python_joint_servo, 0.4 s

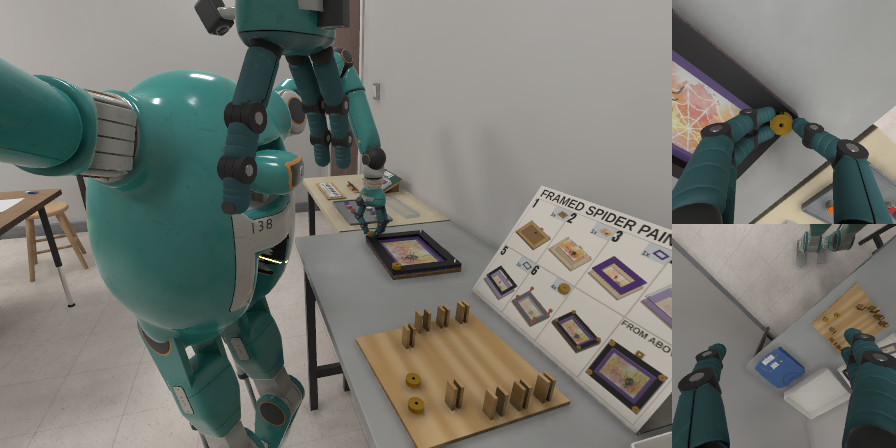R joints 95 81 -47 107 115 -115 -33, 370 -286 1195, 0 0 -100, 0 100 0, 126, tips 0 -75 146, 12 74 147, -12 74 147. L joints 24 117 -74 127 -99 29 -168, 164 497 805, -1 -2 -100, -97 25 0, 18, tips 0 17 145, 12 -18 146, -12 -18 146. Torso joints 484. Base. Camera 529 -545 1264, -39 84 -37, 91 42 -1
right.servo_j([1.666, 1.406, -0.824, 1.866, 2.012, -2.016, -0.580])
right.gripper.move(0.126)
right.move_thumb(0.000, -0.075, 0.146)
right.move_index(0.012, 0.074, 0.147)
right.move_middle(-0.012, 0.074, 0.147)
left.servo_j([0.420, 2.043, -1.295, 2.216, -1.733, 0.514, -2.931])
left.gripper.move(0.018)
left.move_thumb(0.000, 0.017, 0.145)
left.move_index(0.012, -0.018, 0.146)
left.move_middle(-0.012, -0.018, 0.146)
torso.move(0.484)
base.move(0.000, 0.000, 0.000)

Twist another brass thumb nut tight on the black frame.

left.servo_j([0.421, 2.051, -1.294, 2.222, -1.728, 0.512, -2.807])
left.gripper.move(0.025)
left.move_thumb(0.000, 0.021, 0.145)
left.move_index(0.012, -0.021, 0.146)
left.move_middle(-0.012, -0.021, 0.146)
